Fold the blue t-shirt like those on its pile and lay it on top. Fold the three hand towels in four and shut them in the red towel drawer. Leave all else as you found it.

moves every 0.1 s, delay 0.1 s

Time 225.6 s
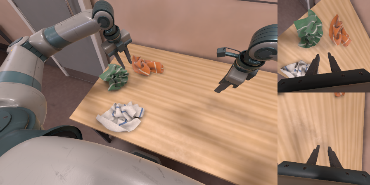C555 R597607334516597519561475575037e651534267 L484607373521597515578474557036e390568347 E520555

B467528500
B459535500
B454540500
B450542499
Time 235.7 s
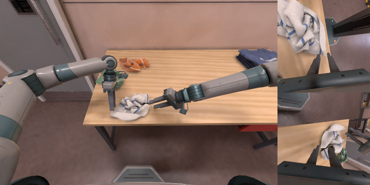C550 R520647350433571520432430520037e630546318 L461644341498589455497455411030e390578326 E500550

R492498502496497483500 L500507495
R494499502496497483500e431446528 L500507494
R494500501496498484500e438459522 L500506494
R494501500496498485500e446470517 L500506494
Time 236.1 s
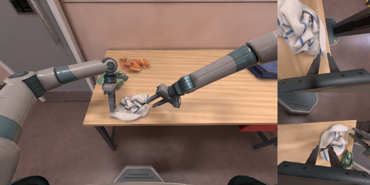C550 R518646351446583514420444521040e611528328 L462647339498589455497455411030e390580326 E500550

R494506499497497487500e452483515 L500507495
R495510498497497488500e458490513 L501507495
R496514498498497490500e463497512 L501507495500501500500
R498515498498498491500e471501510 L501507495
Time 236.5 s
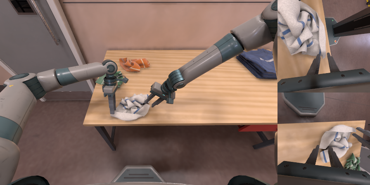C550 R516648351459591510412458520040e596521333 L462649338498589455497455411030e390581325 E500550

R499514498e483508508 L500506496
R500512498e496514505 L500505496
R500510498e505516503 L500503497
R500507499e507517502 L501503497
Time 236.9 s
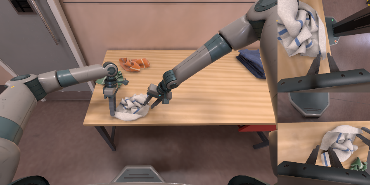C550 R516653351466594507408466519040e590522335 L462652337498589455496455411030e390582324 E500550

R496505500500500500500e506514502
R493502500e501515503
R493501500e501509502
hold
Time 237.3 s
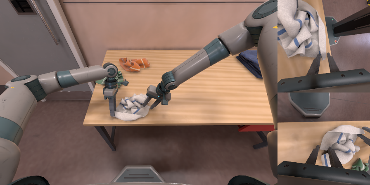C550 R514655351467594507408466519040e592527336 L462652336498589455496455411030e390583324 E500550

hold
hold
hold
hold
hold
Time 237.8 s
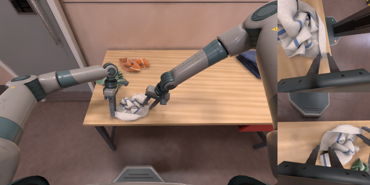C550 R514655351466594507408466519040e592528336 L462652336498589455496455411030e390583324 E500550

hold
R501499498
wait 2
R500500498500500500495e500506501 L500499498500499500496
R499501498500500500490e503509501 L500500498500499500492
Re507512500
R500501499500500500494e507513500 L500501499500500500496
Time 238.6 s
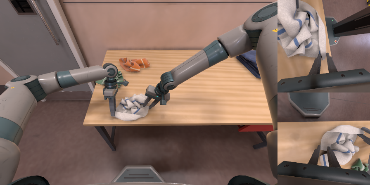C550 R514655351467594507408466519030e593530336 L462653336498589455497455411022e390583324 E500550

R500501499e509513499 L500501499
R499501499500500500496e509513499 L500501499500500500497
Re509513499
R499501499500500500494e508513499 L501499499500500500495
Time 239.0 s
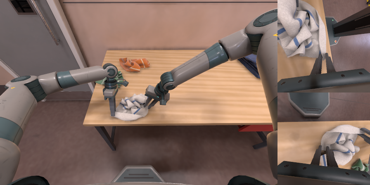C550 R513655351467594507408466520020e596533336 L462653336498589454497454411015e390583324 E500550

Re508513499 L501499499
R499502499500500500495 L501499499500500500497
R499503499e505514500 L500499499
R499502499501500500497e507515499 L500499499500500500497
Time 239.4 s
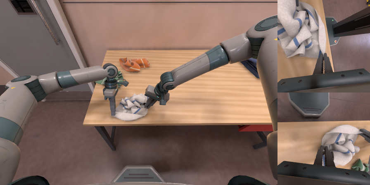C550 R513656351467594507408466520009e599537335 L462653336498589454497454411005e390583324 E500550

Re509517498
R500501499
R499502499500500500500e505513499
Re504515499
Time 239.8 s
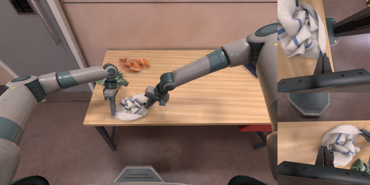C550 R513656352467594507408466519004e602541335 L462653336498589454497454411003e390583324 E500550

hold
hold
hold
hold
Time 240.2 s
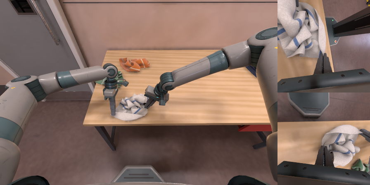C550 R513656352467594507408466520004e603544334 L462653336498589454497454411003e390583324 E500550

hold
R500499499500503500500e503506499 L500497500502500500500
R501495498500506500500e505507498 L500495501503500500500
R502491497500509499500e510510496 L500491502504499499500
R503486497500512499500e512507495 L500487504505499499500
R504483496500515499500e511504495 L499484505507499499500
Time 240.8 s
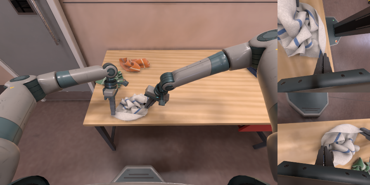C550 R513655351467594508409466524003e605546333 L462652336498590456497456410003e389582324 E500550

R505478497500518499500e508495496 L499481506508499500500
R505475497500520499500 L499478506509498500500
R506474497500521499500 L500477506509498500500
R506473497499521499500 L500475507509498500500
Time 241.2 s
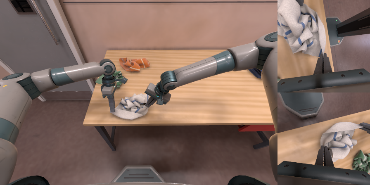C550 R514649351470594514415467540003e609545332 L462646338500593464498464407003e386579324 E500550

R507472498499521499500 L500474508509499500500
R507470499499520499500 L500473508510499500500
R507470499500520499500 L500472508510499500500
R507469499501519500500 L500471508511500500500
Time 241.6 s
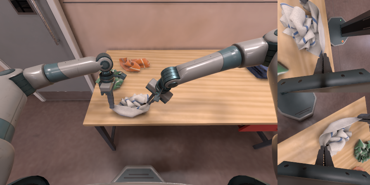C550 R516640350475595520426468559003e610541331 L462639341500596474500474404003e384574324 E500550

R508468499501518500500 L500470508511500500500
R509468501501518500500 L500469509511500500500
R509467501500517500500 L500468508511500500500
R509466502500517500500 L500467509511500500500e495478501
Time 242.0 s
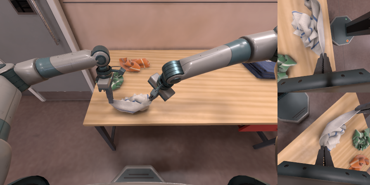C550 R519630350480595525440468573003e611536329 L462629344500599485500485401003e382568324 E500550

R509465501500517500500 L500466509511500500500
R510464502501518500500e502474494 L501465509511500500500
R510464502501518500500 L501464509511500500500
R510463503501518500500 L501464509511500500500
